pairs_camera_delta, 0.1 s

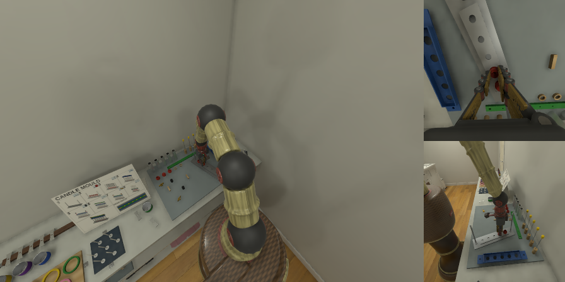R -72 175 1161, 0 65 76, -82 44 -37, 19. Base. Camera 1054, 0 -65 -76

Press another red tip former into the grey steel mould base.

position x=+0 y=-1 z=+0 rotation rx=-0.1 ry=-0.1 rz=-0.1 grip=+10 | base forward=+0 left=+0 turn_left=+0.0
